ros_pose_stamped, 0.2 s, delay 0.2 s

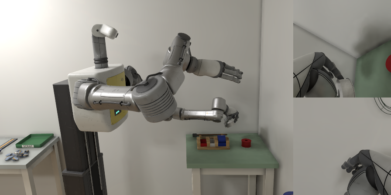R 612 -4 544, 46 76 -47, 86 -51 1, 104, tips 9 -10 133, 25 112 135, 7 113 135, -11 113 131. L 649 565 120, -9 41 -91, -74 -64 -22, 34, tips 13 -15 134, 17 -83 135, 7 -47 70, -11 -45 62. Base. Camera 606 -1111 732, -28 93 -24, 96 27 -8
right_pose: {position: {x: 0.6120, y: -0.0041, z: 0.5437}, orientation: {x: -0.743, y: -0.425, z: -0.451, w: 0.253}}
right_gripper: {position: 0.1037}
right_thumb: {thumb_x: 0.0088, thumb_y: -0.0100, thumb_z: 0.1331}
right_index: {index_x: 0.0249, index_y: 0.1122, index_z: 0.1349}
right_middle: {middle_x: 0.0065, middle_y: 0.1127, middle_z: 0.1353}
right_ring: {ring_x: -0.0114, ring_y: 0.1131, ring_z: 0.1314}
left_pose: {position: {x: 0.6486, y: 0.5647, z: 0.1204}, orientation: {x: -0.896, y: 0.387, z: 0.126, w: 0.176}}
left_gripper: {position: 0.0337}
left_thumb: {thumb_x: 0.0128, thumb_y: -0.0151, thumb_z: 0.1340}
left_index: {index_x: 0.0169, index_y: -0.0826, index_z: 0.1355}
left_middle: {middle_x: 0.0069, middle_y: -0.0473, middle_z: 0.0700}
left_ring: {ring_x: -0.0108, ring_y: -0.0449, ring_z: 0.0618}
base: {forward: 0.0000, left: 0.0000, turn_left: 0.000}

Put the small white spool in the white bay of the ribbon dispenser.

right_pose: {position: {x: 0.6115, y: -0.0039, z: 0.5439}, orientation: {x: -0.743, y: -0.424, z: -0.452, w: 0.252}}
left_pose: {position: {x: 0.6220, y: 0.5431, z: 0.1526}, orientation: {x: -0.943, y: 0.298, z: 0.013, w: 0.150}}
left_gripper: {position: 0.0188}
left_thumb: {thumb_x: 0.0148, thumb_y: -0.0371, thumb_z: 0.1301}
left_index: {index_x: 0.0188, index_y: -0.0609, index_z: 0.1312}
left_middle: {middle_x: 0.0069, middle_y: -0.0483, middle_z: 0.0680}
left_ring: {ring_x: -0.0108, ring_y: -0.0472, ring_z: 0.0601}
base: {forward: -0.0002, left: 0.0002, turn_left: 0.000}
